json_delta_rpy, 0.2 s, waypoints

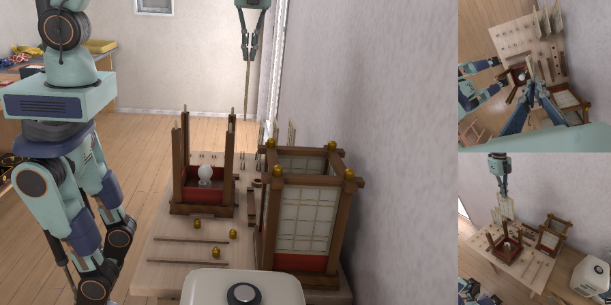R 518 31 439, 0 1 -100, 100 -2 0, 5. Base. Camera 473 -1001 601, 0 91 -41, 100 2 4

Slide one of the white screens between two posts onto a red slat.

{"arm": {"position": {"x": -16.8, "y": -31.9, "z": 30.0}, "rotation": {"roll": -0.2, "pitch": 0.4, "yaw": 0.0}, "grip": 0.00}, "base": {"forward": -0.1, "left": 0.0, "turn_left": 0.0}}
